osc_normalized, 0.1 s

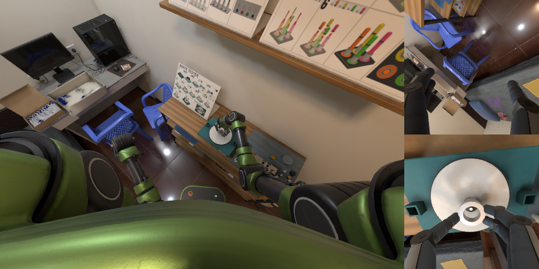R 559 -93 98, -8 3 -100, -58 -82 2, 39, tips 0 -29 145, 12 28 146, -12 26 146. L 326 462 215, 42 39 -82, -90 5 -44, 126, tips 0 75 145, 12 -74 147, -12 -74 147. Base. Camera 94 6 981, 44 4 -90, 8 -100 0

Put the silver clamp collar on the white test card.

[0.002, 0.000, -0.018, 0.000, 0.000, 0.000, 0.62, 0.000, 0.000, 0.000, 0.000, 0.000, 0.000, 0.000, 0.000, 0.000, 0.000, 0.000, 0.000, 0.000, 0.000, 0.000, -1.00, 0.000, 0.000, 0.000, 0.000, 0.000, 0.000, 0.000, 0.000, 0.000, 0.000, 0.000, 0.000]
